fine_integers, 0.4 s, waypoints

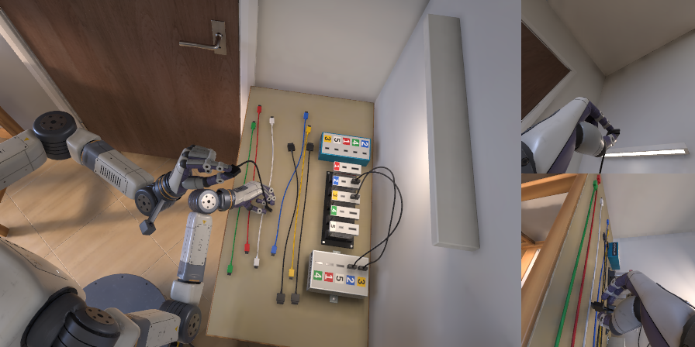R 588 -334 836, 7 -73 -68, 98 -8 19, 20, tips 15 29 124, 24 64 126, 6 64 126, -10 40 66, -21 39 60. L 465 -283 1276, 40 -89 23, -24 -34 -91, 0, tips 15 -37 124, 16 -55 126, 7 -45 63, -10 -43 56, -22 -42 51. Base. Camera 207 -480 2000, 37 17 -91, 50 -86 4
58762,-33363,83560,18290,15525,-6026,2015,1532,2899,12430,2373,6450,12550,637,6379,12561,-974,4010,6609,-2150,3891,5976,46544,-28306,127587,-7377,17768,-24298,0,1501,-3742,12403,1607,-5516,12590,651,-4489,6303,-1013,-4276,5554,-2191,-4217,5091,0,0,0

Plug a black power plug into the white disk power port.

58786,-33951,82973,18372,15407,-5980,922,1533,3337,12414,2373,5855,12530,638,5682,12520,-1074,4010,6609,-2118,3898,5965,46539,-28311,127593,-7365,17759,-24302,0,1794,-5842,11505,2036,-3291,11595,649,-4492,6295,-1030,-4302,5519,-2152,-4214,5093,-3,6,-2
